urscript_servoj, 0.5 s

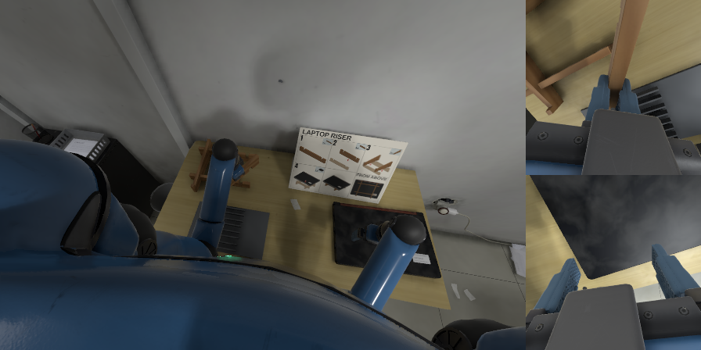R joints 17 -12 129 0 -110 -17, 352 -301 881, 10 -4 -99, 0 -100 4, 94. L joints 4 1 120 -2 -111 -36, 453 248 906, 17 5 -98, -51 -85 -13, 14. Torso joints 693. Base. Camera 95 20 1603, 49 15 -86, 29 -96 0
servoj([0.3009, -0.2113, 2.2442, -0.0040, -1.9251, -0.3000]) # right
rq_move(0) # right
servoj([0.0645, 0.0187, 2.0897, -0.0396, -1.9322, -0.6300]) # left
rq_move(216) # left
set_torso([0.693])
set_base([0.000, 0.000, 0.0000])

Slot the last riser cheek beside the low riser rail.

servoj([0.0712, 0.2007, 1.8680, -0.0343, -1.9394, -0.2747]) # left
rq_move(255) # left
set_base([0.000, 0.000, 0.0001])
